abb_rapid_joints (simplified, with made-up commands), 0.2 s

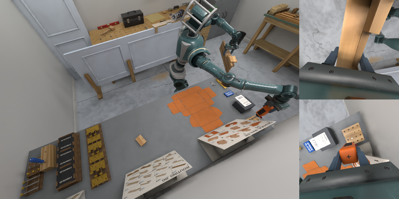R joints 92 71 -62 35 -106 99 134, 424 -708 256, 19 2 -98, 15 -99 1, 42. L joints 107 16 -112 84 -73 75 142, 500 47 175, 2 1 -100, -98 18 -2, 58. Torso joints 414. Base. Camera -379 -1076 1035, -4 57 -82, 100 -6 -8
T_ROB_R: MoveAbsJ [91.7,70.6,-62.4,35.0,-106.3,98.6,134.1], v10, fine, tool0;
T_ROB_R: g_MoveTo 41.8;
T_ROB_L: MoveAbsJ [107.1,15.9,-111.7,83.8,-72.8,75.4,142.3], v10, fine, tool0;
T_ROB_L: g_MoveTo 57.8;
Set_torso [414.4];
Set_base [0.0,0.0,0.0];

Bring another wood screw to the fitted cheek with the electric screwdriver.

T_ROB_R: MoveAbsJ [90.7,71.7,-62.1,37.2,-105.4,98.6,135.1], v50, fine, tool0;
T_ROB_R: g_MoveTo 32.3;
T_ROB_L: MoveAbsJ [107.2,16.1,-111.5,84.0,-72.5,75.5,142.2], v10, fine, tool0;
T_ROB_L: g_MoveTo 18.3;
Set_base [-0.1,-0.1,0.0];
